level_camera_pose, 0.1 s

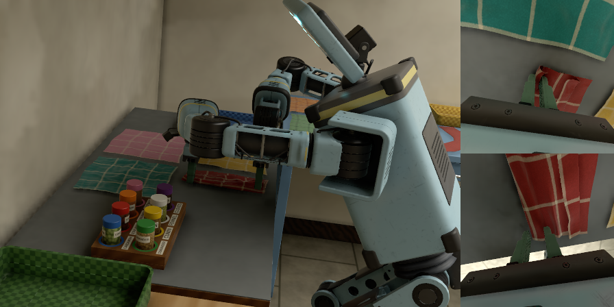R 159 692 1604, 1 100 0, 9 0 100, 26. L -48 706 1625, -2 100 0, 11 0 99, 10. Base. Camera 720, 4 35 94, 99 -11 0
R540673651501600500509500600026 L488677656498600500511500599010 B500500500

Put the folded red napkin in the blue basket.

R540674650501600500509500600024 L488677656499600500511500599007
